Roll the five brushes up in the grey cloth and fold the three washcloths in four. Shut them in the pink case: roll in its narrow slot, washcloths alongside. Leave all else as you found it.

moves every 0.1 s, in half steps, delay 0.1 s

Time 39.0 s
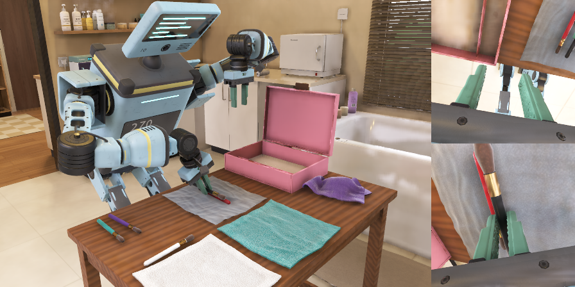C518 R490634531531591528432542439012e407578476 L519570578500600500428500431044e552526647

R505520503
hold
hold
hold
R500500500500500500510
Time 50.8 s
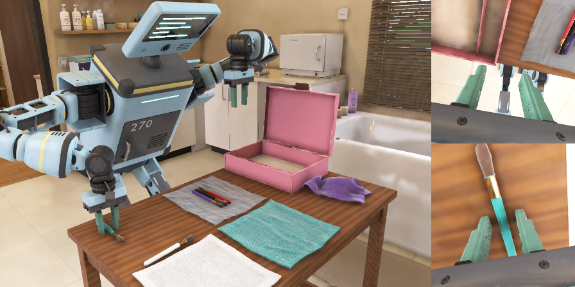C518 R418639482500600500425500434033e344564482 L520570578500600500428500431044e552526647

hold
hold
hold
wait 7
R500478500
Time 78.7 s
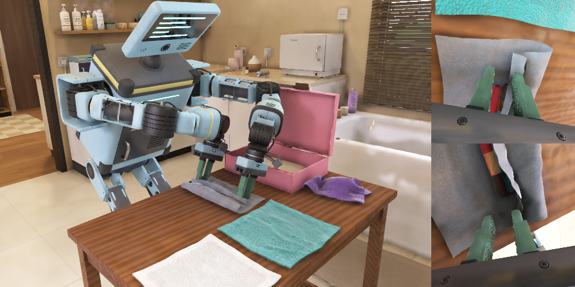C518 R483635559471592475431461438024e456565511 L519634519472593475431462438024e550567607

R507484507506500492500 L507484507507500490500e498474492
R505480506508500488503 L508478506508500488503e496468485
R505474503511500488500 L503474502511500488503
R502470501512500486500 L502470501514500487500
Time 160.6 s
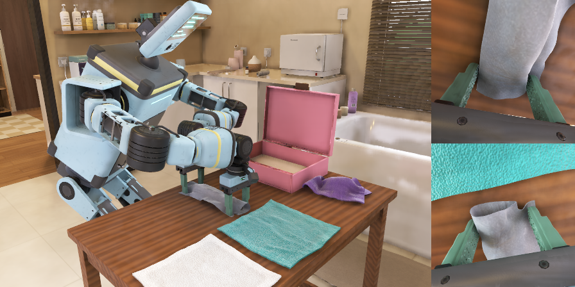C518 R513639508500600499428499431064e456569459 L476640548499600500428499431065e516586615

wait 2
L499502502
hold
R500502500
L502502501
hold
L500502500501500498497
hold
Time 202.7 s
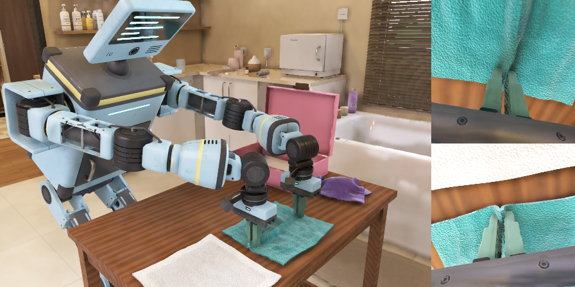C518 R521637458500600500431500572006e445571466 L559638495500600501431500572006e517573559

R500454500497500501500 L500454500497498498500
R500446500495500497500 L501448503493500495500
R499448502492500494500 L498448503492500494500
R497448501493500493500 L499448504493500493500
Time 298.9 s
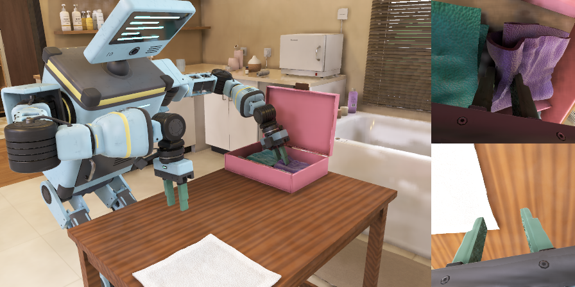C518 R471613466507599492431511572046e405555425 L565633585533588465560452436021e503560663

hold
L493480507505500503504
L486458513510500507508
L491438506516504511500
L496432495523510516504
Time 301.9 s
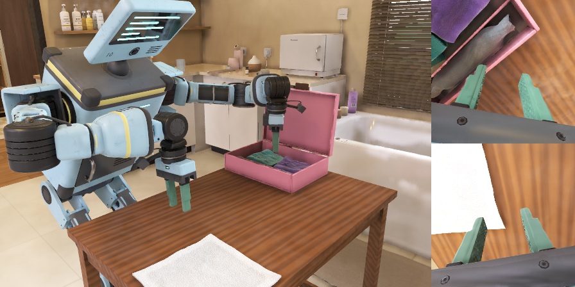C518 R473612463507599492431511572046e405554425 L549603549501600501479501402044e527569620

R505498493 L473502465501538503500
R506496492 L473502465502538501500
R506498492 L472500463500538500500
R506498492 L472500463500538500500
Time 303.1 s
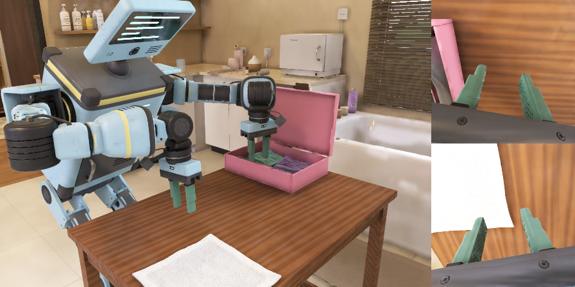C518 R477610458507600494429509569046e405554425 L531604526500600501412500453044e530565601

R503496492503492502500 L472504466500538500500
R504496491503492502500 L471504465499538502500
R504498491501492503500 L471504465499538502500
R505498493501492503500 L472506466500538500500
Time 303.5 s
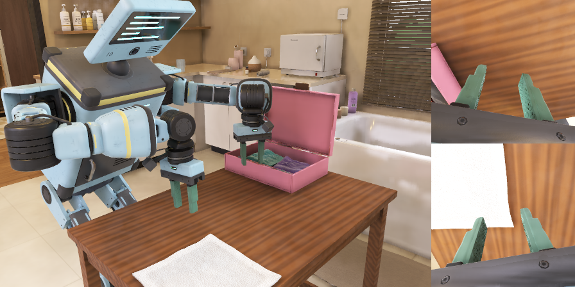C518 R478609457505600495424507565046e405554425 L525604519500600501402500479044e530566593

R505498493503492502500 L472508466500538500500e495498465
R505498493503492502500 L472506466500538500500e496492468
R505498493502492504500 L472506466500536500500e494498467
R505496493501492503500 L471508468500536500500e492504465
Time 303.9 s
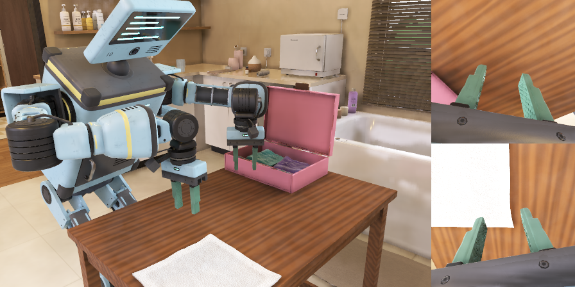C518 R479609455503600497420504560046e406554425 L519606511500600501400500508044e529566586

R506496492502492501500 L471508468500538500500e491504467
R505498493503492502500 L472508466500538500500e489504466
R505498493503494502500 L474508470499534502500e490504469
R503498495501494503500 L478508475499530502500e493500475
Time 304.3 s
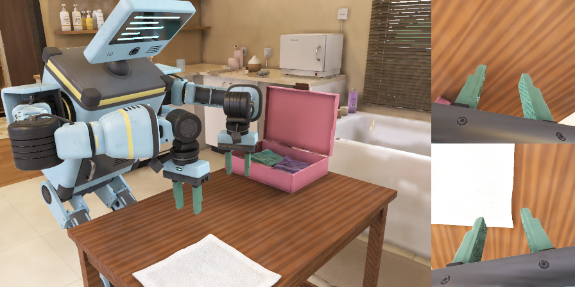C518 R480608454501600499417502555046e407554426 L513607504500600501406500535044e527566578

R502498497499494502500 L482504480500524500500
R502498497500496500500 L487502486500516500500
L493502493500508500500
hold
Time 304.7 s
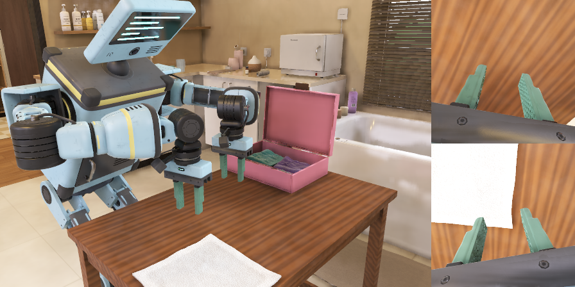C518 R480608453500600499415501552046e407554426 L509609499500600501415499552044e525566573

hold
hold
B500500495
B500502482
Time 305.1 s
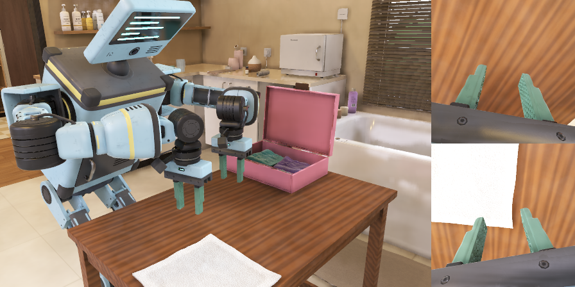C518 R480608452500600499415501552046e407554426 L509609499500600501415499553044e525566573

B499504464
B499505449
B499505441
B499506440
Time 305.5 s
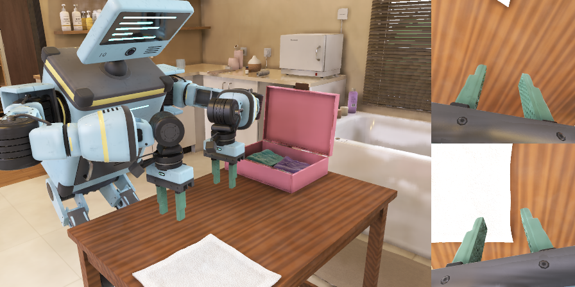C518 R468608445500600499421501562046e395554427 L501609488500600501422499562044e526566562

B499505447
B500504461
B500502479
hold
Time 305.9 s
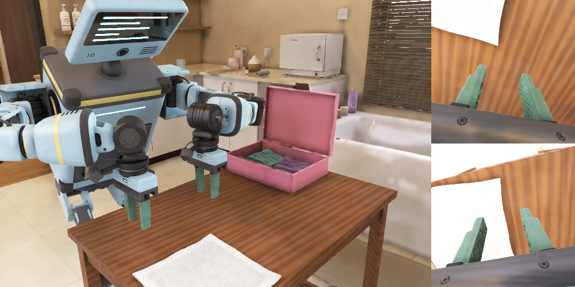C518 R451608437500600499431501572046e375554430 L491609475500600501431499572044e525566543

hold
hold
hold
R502502497 L502500497
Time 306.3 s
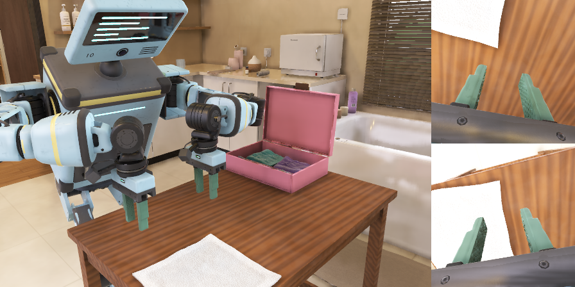C518 R451608437500600499431501572046e373554430 L490609475500600501431499573044e525566542

R511506484 L511504481
R524512468 L523510460
R537524450500502500500 L534522441500502500500
R545534441 L542532429
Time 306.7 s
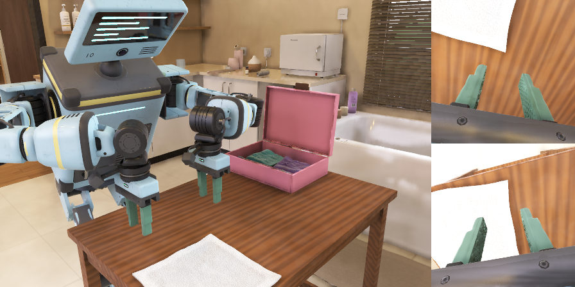C518 R454610432500600499431501572046e376555431 L494610469500600501431499573044e524566539

R545542439500504500500 L543540428498504499500
R543548442 L542546432
R540554442500502500500 L539552437
R538560446 L538556441
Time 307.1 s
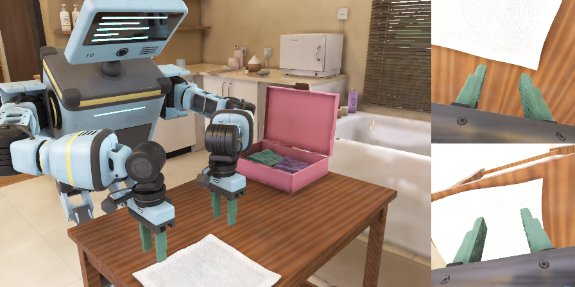C518 R464619419500600500433500574046e387559434 L503619454500600501433499574044e516568531

R532568454 L531566451498502499500
R523572467 L523574467
R513562482 L513564482
R505544493 L505544493
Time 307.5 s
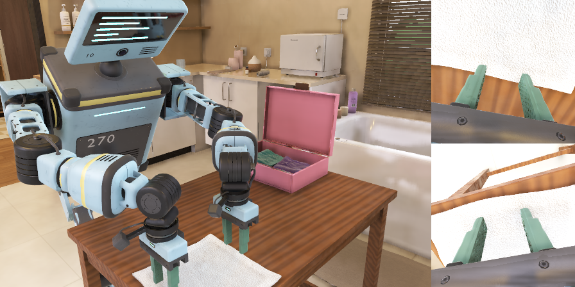C518 R470633411500600501433499574046e399567440 L509633445500600501434499575044e505573522

R501522498 L498522499
R500508500
hold
hold
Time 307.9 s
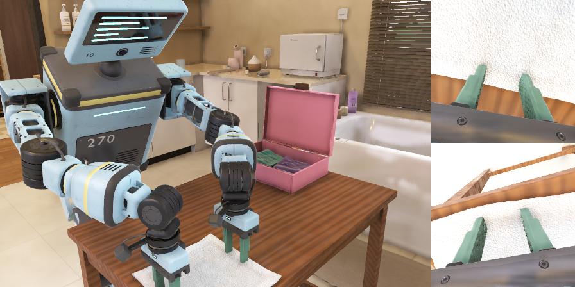C518 R470638410500600500433500574046e401570442 L509637445500600501434500575044e502575521

hold
R500502500 L500502500
R500504500 L500506500
R500506500 L500508500
R500506500 L500506500
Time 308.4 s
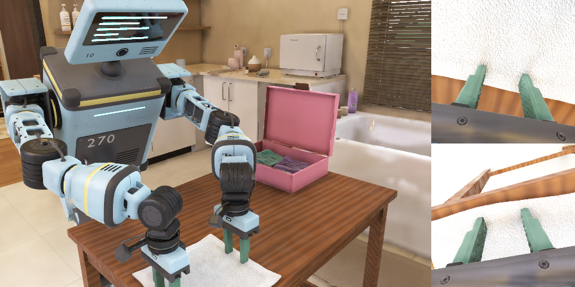C518 R470638410500600500433500574046e401571442 L509638445500600500434500575044e502576521

R500508500 L500506500
L500508500
R500506500
R500506500500500500490 L500506500500500500492
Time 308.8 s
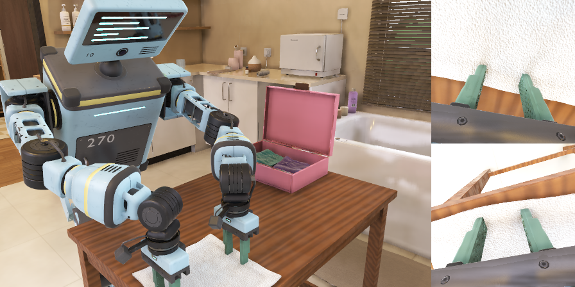C518 R470639410500600500433500574046e401571442 L509639445500600500434500575044e502576521

R500508500500500500490
L501508498500500500490
hold
L500508500500500500509
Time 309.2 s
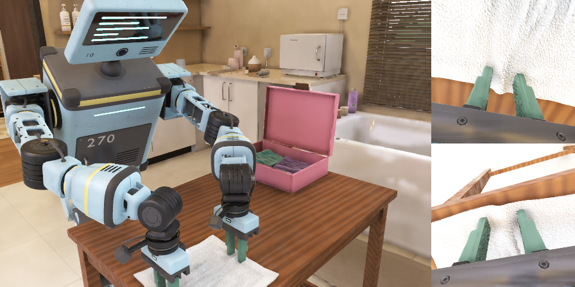C518 R470639410500600500433501574036e401571442 L509639445501600500434500575028e502576521

R500508500502500501500
L502506501
hold
R500506500500500500492 L500508500502500501490
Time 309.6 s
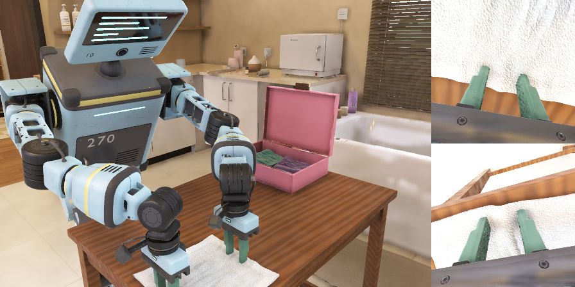C518 R470639410500600500433500574036e401571442 L509639445501600500434501575037e502576521

L500508500502500501490
R500508500
hold
R500508500502500501490 L502506501500498500493
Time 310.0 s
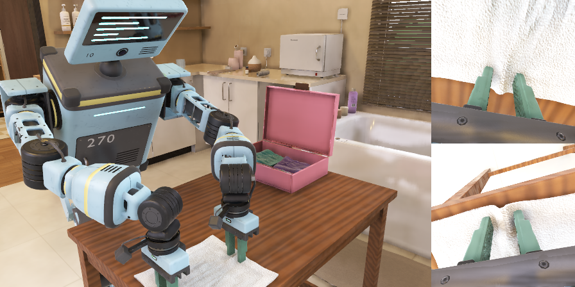C518 R470639410500600500433500574029e401571442 L509639445500600500434500575028e502576521

R500508500502500501490
R499508502500500500503 L502508501500500500500
hold
R498508499500500500490 L501508498500500500490
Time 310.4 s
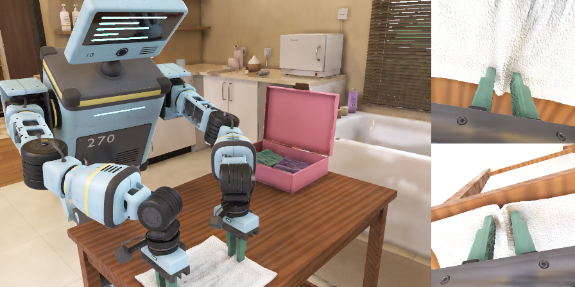C518 R470639410501600500433501574022e401571442 L509639445500600500433500575021e502576521

R498508499502500501490 L503508499500500500490
hold
R500508500
R500508500500500500494 L502506501500500500494
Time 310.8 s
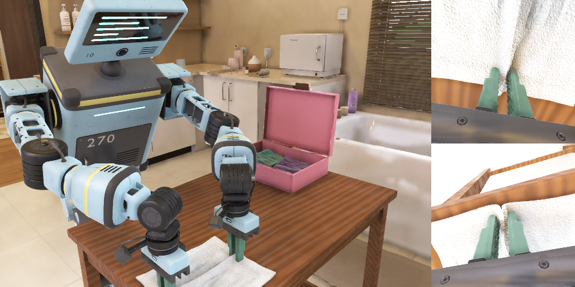C518 R470639410500600500433500574013e401571442 L509639445500600500434500575012e502576521

R500508500500500500494 L500508500500500500494
R500508500500500500495 L500508500
hold
hold
hold
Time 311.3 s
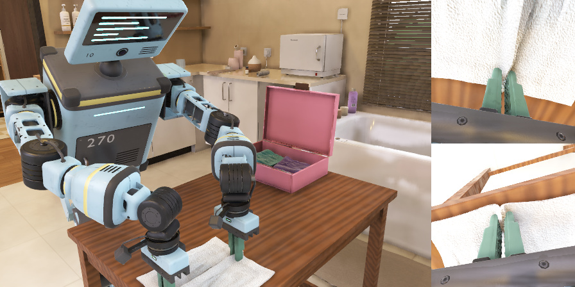C518 R470639410501600500433500574006e401571442 L509639445500600499434501575006e502576521

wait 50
R498498499501500503500 L500498500502500501500
R498486499 L500486500
R500470500500500500490 L501470503500500500490
R500456500497500498500 L501454503498498499500
R500450500495502497500 L501450503498498496500
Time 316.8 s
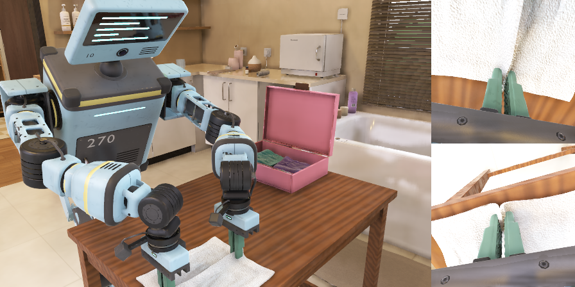C518 R470636410500600500433500574005e400569441 L509636445500600500434500575005e503575522

R502450501495500494500 L501450503495500494500
R502452504495500494500 L502452504493500493500
R503452507493500493500 L503452507495500494500
R503456509492500494500 L504454508493500493500
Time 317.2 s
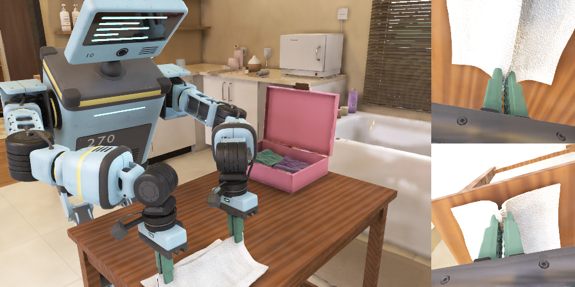C518 R470625411504600496433505574005e395564438 L509625446504600496433506574005e509571525

R505458511491500492500 L505458511490500493500
R509460516491500492500 L507460517490500493500e536482529
R513458524490498490500 L512460525490498490500e539480535
R517464531490498490500 L513464534490498490500
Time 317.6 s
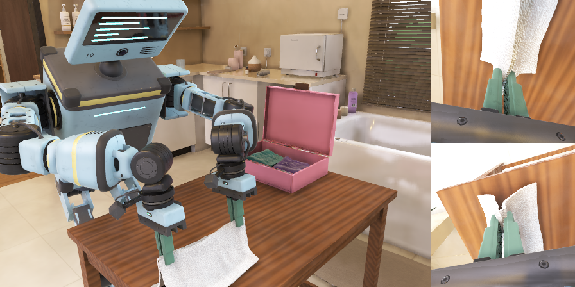C518 R472615413509599490434514574004e391559435 L510615448509599490434514574005e515567530

R519470535490498490500 L515472537490500490500
R521482536490498490500 L519480540490500490500
R520492538490498490500 L518490541491498492500
R522498542490498490500 L518498544491498492500
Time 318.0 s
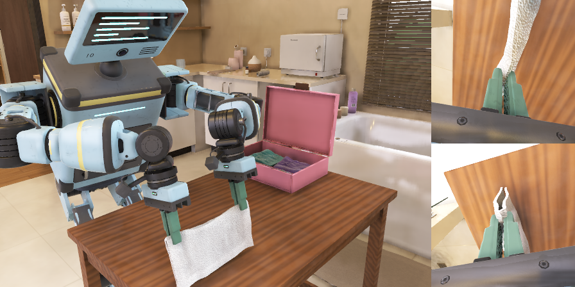C518 R475609421517597482434524571004e389555435 L513609456517597482435525571005e524565540

R522500542490498490500 L520502545491498492500
R514504539491498492500 L512504542491498492500
R503506534491498492500 L501508537491498492500
R491516530490500490500 L490516532490500490500
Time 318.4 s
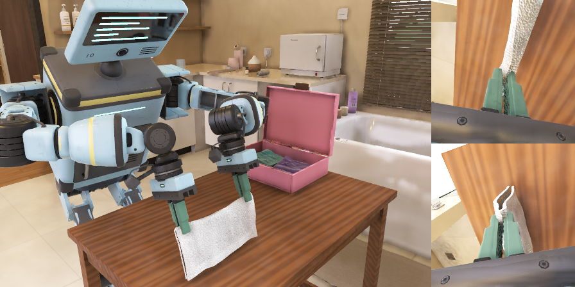C518 R479609431524594475435535568004e389555435 L517609466524594475435535568005e531567552

R484526530490500490500 L484524530490500490500
R481532528490500493500 L480530530491500492500
R479532527490500493500 L476532527493500493500e507516522
R477532526493500493500 L476532527493498493500e505512518
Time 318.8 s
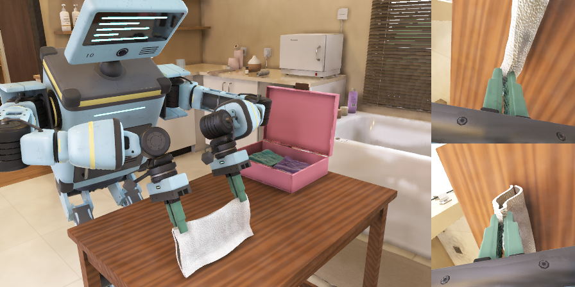C518 R477614436529590469438543565004e386557433 L514613472530590469438543565005e533570557

R476530525495498494500 L476530525493498493500
R477530523493500495500 L477530523493500495500
R476532525493500495500 L477532526493500495500
R479530524495500494500 L477532526495500494500
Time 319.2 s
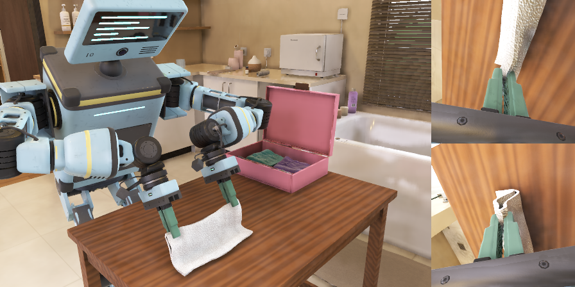C518 R471621441534587464440549563004e382561432 L509620477534587465439549563005e534574560

R477532523495500494500e490514498 L477532523496500495500
R477532523495500497500 L477532523496500495500
R476532525497500498500 L477534526
R477532526497500498500 L477532526497500498500
